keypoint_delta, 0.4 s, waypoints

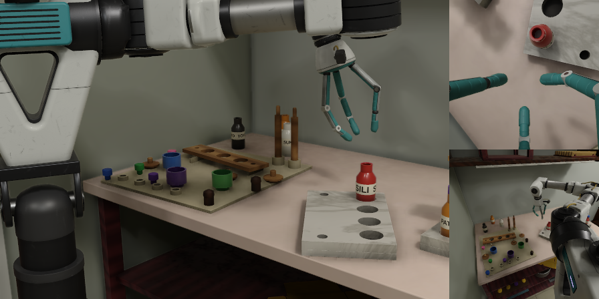R 286 312 1286, 32 94 -13, -82 34 46, 50, tips 0 -32 199, 27 16 199, -27 16 199. Base. Camera 467, -1 26 97, 100 3 0

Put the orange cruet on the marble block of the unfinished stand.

R500499656493512527474500522t500498500i502502500m497501500 B500500500
